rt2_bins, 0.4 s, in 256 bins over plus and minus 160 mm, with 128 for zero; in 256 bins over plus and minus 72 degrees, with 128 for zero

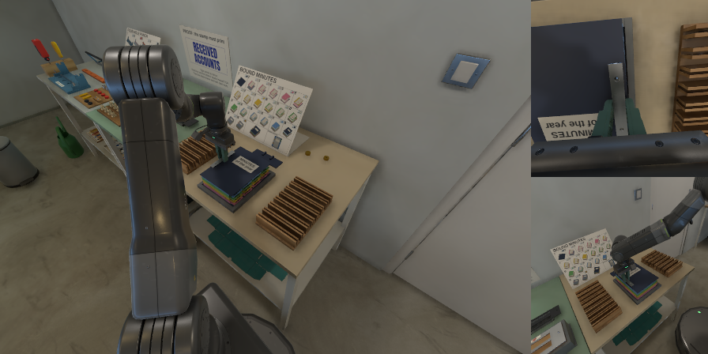R 504 -424 874, 0 0 -100, 99 12 0, 17. Base. Head -44 45. Camera -110 -59 1462, 50 -49 -71, -70 -72 0

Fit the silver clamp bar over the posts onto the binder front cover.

0 128 128 124 128 128 128 254 128 128 128 128 128
